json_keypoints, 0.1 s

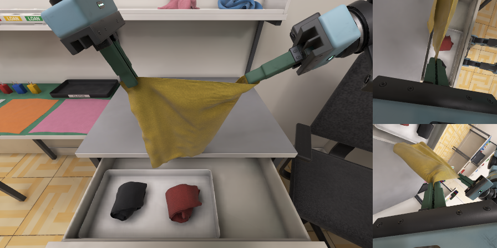R 512 -124 398, 9 83 -56, -70 45 56, 2. L 509 104 397, 3 -34 -94, -100 -1 -3, 2. Base. Head 0 42. Camera 242 0 524, 74 0 -67, 0 -100 0
{"right": {"points": [500.9, -223.5, 464.6, 519.3, -129.2, 391.8, 503.9, -119.3, 404.0]}, "left": {"points": [504.7, 144.1, 509.5, 497.7, 103.5, 396.3, 519.6, 103.8, 396.9]}, "base": [0.0, 0.0, 0.000], "head": [0.002, 0.732]}

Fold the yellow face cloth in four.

{"right": {"points": [500.9, -223.9, 464.8, 518.6, -129.2, 392.4, 504.5, -120.2, 403.6]}, "left": {"points": [504.7, 144.4, 509.7, 498.6, 103.9, 396.4, 518.6, 104.1, 397.0]}}
